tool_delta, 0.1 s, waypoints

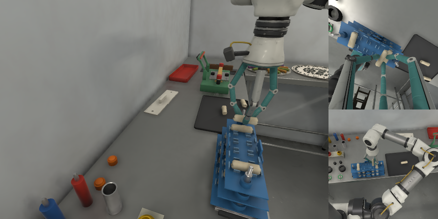R 216 254 376, 0 100 1, 36 -1 93, 20, tips 0 -18 199, 13 9 199, -13 8 199. Base. Camera 414, -1 52 86, 100 2 0

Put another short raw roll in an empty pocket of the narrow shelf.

R497490533500500496486t500505499i497497499m502496499 B500500500
